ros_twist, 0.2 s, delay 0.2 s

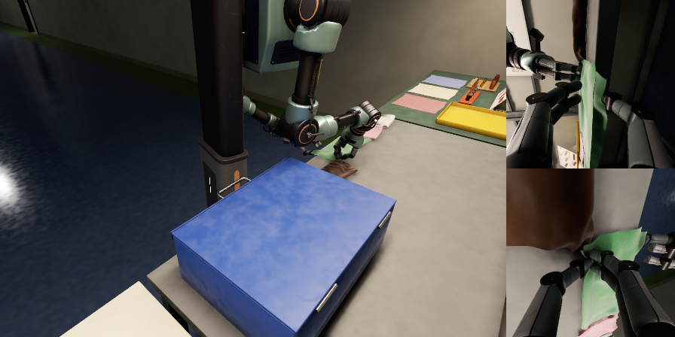R 371 -126 841, 3 37 -93, -31 89 35, 0, tips 0 -7 147, 12 6 148, -12 6 149. L 340 -8 828, 26 -95 -17, -5 17 -98, 24, tips 0 20 146, 12 -20 147, -12 -21 147. Base. Camera -511 -845 1458, 45 72 -54, 85 -53 0

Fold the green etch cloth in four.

right_twist: {linear: {x: 0.000, y: 0.000, z: 0.000}, angular: {x: 0.00, y: 0.00, z: 0.00}}
right_gripper: {position: 0.000}
right_thumb: {thumb_x: 0.000, thumb_y: 0.045, thumb_z: -0.037}
right_index: {index_x: 0.000, index_y: -0.034, index_z: -0.028}
right_middle: {middle_x: 0.000, middle_y: -0.035, middle_z: -0.026}
left_twist: {linear: {x: 0.005, y: -0.018, z: 0.013}, angular: {x: 0.00, y: 0.00, z: 0.00}}
left_gripper: {position: 0.007}
left_thumb: {thumb_x: 0.000, thumb_y: -0.018, thumb_z: 0.000}
left_index: {index_x: 0.000, index_y: 0.017, index_z: 0.000}
left_middle: {middle_x: 0.000, middle_y: 0.019, middle_z: 0.000}
cmd_vel: {linear: {x: 0.000, y: 0.000}, angular: {z: 0.00}}
